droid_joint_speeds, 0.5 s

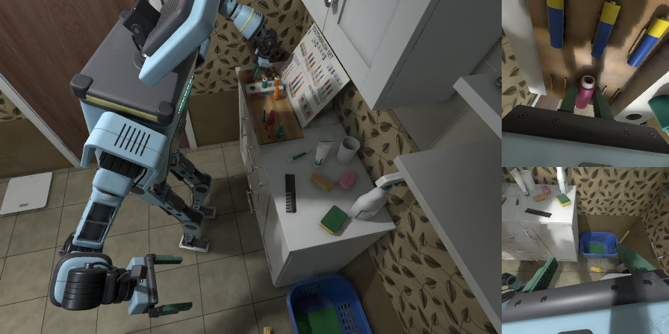R joints -14 34 83 131 -82 95 -41, 240 -516 254, 75 26 -61, 47 -86 21, 110. L joints -31 99 15 91 -75 75 20, 296 568 29, -32 -12 -94, 33 -94 0, 27. Torso joints 473. Base. Camera 416 -622 974, -6 54 -84, 99 13 1

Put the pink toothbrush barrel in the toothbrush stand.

[0.00, 0.00, 0.00, 0.00, 0.00, 0.00, 0.00, 0.00, 0.38, -0.19, -0.03, 0.10, -0.22, 0.28, 0.04, 1.00, 0.000, 0.000, 0.000, 0.000]
